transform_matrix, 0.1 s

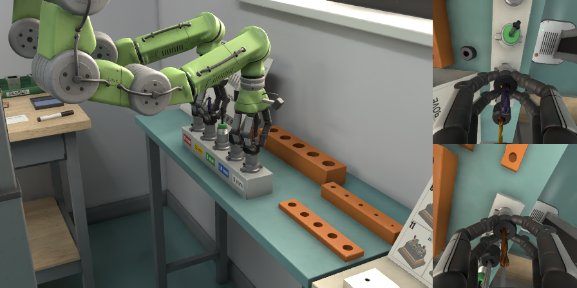R 506 -128 136, 0 0 -100, -92 -40 0, 17, tips 20 -15 145, 18 18 146, -18 16 146, -18 -17 145. L 508 119 137, 1 0 -100, -100 -7 -1, 18, tips 20 17 145, 18 -17 146, -18 -15 145, -18 17 145. Base. Camera -125 -1180 655, 41 82 -39, 89 -45 -1
right matrix: 0.398 -0.917 0.004 0.506 -0.917 -0.398 -0.004 -0.128 0.005 -0.002 -1.000 0.136; gripper: 0.017; thumb: 0.020 -0.015 0.145; index: 0.018 0.018 0.146; middle: -0.018 0.016 0.146; ring: -0.018 -0.017 0.145
left matrix: 0.072 -0.997 0.005 0.508 -0.997 -0.072 -0.004 0.119 0.004 -0.005 -1.000 0.137; gripper: 0.018; thumb: 0.020 0.017 0.145; index: 0.018 -0.017 0.146; middle: -0.018 -0.015 0.145; ring: -0.018 0.017 0.145
base: 0.000 0.000 0.000

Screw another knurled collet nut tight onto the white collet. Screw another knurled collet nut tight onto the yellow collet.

right matrix: -0.088 -0.996 0.000 0.505 -0.996 0.088 -0.004 -0.128 0.004 0.000 -1.000 0.138; gripper: 0.002; thumb: 0.018 0.005 0.135; index: 0.018 -0.015 0.128; middle: -0.018 -0.015 0.129; ring: -0.018 0.015 0.128
left matrix: -0.413 -0.911 0.003 0.506 -0.911 0.413 0.003 0.120 -0.004 -0.001 -1.000 0.137; gripper: 0.004; thumb: 0.018 -0.003 0.136; index: 0.019 0.016 0.127; middle: -0.017 0.014 0.130; ring: -0.017 -0.014 0.129
